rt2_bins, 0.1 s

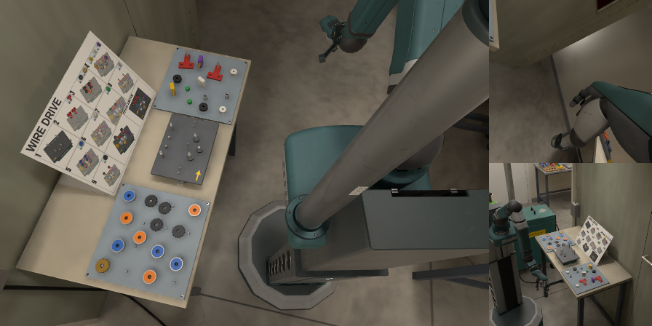R 614 -19 1037, 33 -30 -89, 91 35 22, 45, tips 15 6 124, 16 88 125, 6 44 74. Base. Camera -196 330 1827, 39 -5 -92, -2 -100 5

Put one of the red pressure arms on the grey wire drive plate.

0 131 146 131 125 129 139 136 128 128 128 128 128 128 128 128 128 128 128 128
